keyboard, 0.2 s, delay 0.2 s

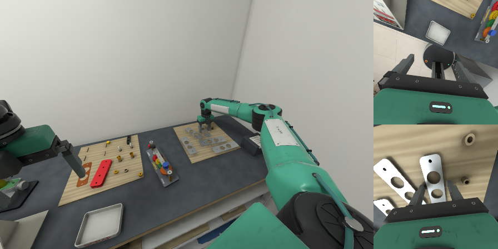R 131 540 749, 0 100 0, 93 0 36, 60. L -294 246 147, 0 100 0, 85 0 53, 110. Base. Head -32 33. Camera 563, 0 55 84, 100 0 0

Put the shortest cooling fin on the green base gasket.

R> x27
